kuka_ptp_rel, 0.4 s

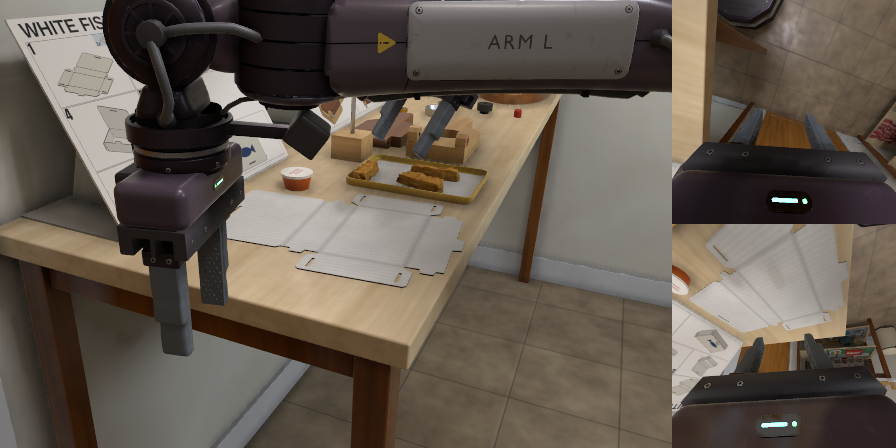R joints 20 59 -66 117 -21 -31 42, 394 -102 131, 41 44 -80, -83 54 -14, 58. L joints 12 2 9 80 1 -93 -9, 511 292 92, -1 0 -100, 0 100 0, 60. Torso joints 944. Base. Camera 337 664 342, 16 -90 -40, -98 -19 2

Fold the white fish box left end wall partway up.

R: PTP_REL {A1 6.79, A2 -1.74, A3 1.42, A4 -10.26, A5 -14.36, A6 19.86, A7 -5.37}
L: PTP_REL {A1 0.06, A2 0.01, A3 -0.01, A4 -0.04, A5 0.00, A6 -0.01, A7 0.00}
